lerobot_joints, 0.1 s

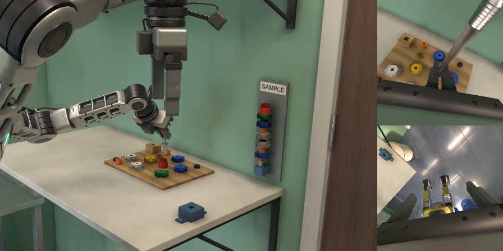R joints 152 25 -120 85 -36 99 -131, 382 -128 1226, 0 0 -100, 0 -100 0, 110. L joints 33 62 -18 96 30 -83 -126, 522 532 961, 51 49 -70, 69 -72 0, 7. Torso joints 377. Base. Camera 225 -895 1402, 24 93 -27, 97 -25 3
{"right_j1.pos": 152.4, "right_j2.pos": 24.9, "right_j3.pos": -120.4, "right_j4.pos": 84.6, "right_j5.pos": -36.5, "right_j6.pos": 99.4, "right_j7.pos": -131.4, "right_grip.pos": 100, "left_j1.pos": 33.0, "left_j2.pos": 61.7, "left_j3.pos": -17.7, "left_j4.pos": 96.3, "left_j5.pos": 29.7, "left_j6.pos": -83.4, "left_j7.pos": -125.9, "left_grip.pos": 7, "t1.pos": 377.3, "forward.pos": 0.0, "left.pos": 0.0, "turn_left.pos": 0.0}

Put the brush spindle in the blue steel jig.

{"right_j1.pos": 152.4, "right_j2.pos": 24.9, "right_j3.pos": -120.4, "right_j4.pos": 84.7, "right_j5.pos": -36.5, "right_j6.pos": 99.3, "right_j7.pos": -131.4, "right_grip.pos": 100, "left_j1.pos": 30.6, "left_j2.pos": 62.6, "left_j3.pos": -17.7, "left_j4.pos": 102.8, "left_j5.pos": 34.0, "left_j6.pos": -81.2, "left_j7.pos": -128.7, "left_grip.pos": 0, "t1.pos": 377.4, "forward.pos": -0.2, "left.pos": -0.1, "turn_left.pos": 0.0}
